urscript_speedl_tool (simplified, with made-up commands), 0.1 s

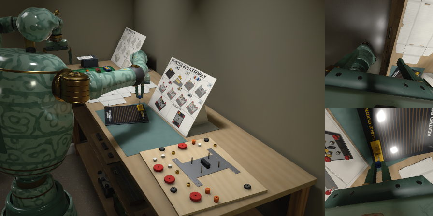R -121 650 1612, 0 100 1, -98 0 -18, 15. L -562 481 1671, 0 100 0, 94 0 34, 110. Base. Camera 720, 0 41 91, 100 -1 0

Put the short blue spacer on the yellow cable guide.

right: speedl(in_tool([0.000, 0.008, 0.038, 0.00, 0.00, 0.00]), a=5)
right: rq_move(254)
left: speedl(in_tool([0.000, 0.000, 0.000, 0.00, 0.00, 0.00]), a=5)
left: rq_move(0)
set_base([0.000, 0.000, 0.00])
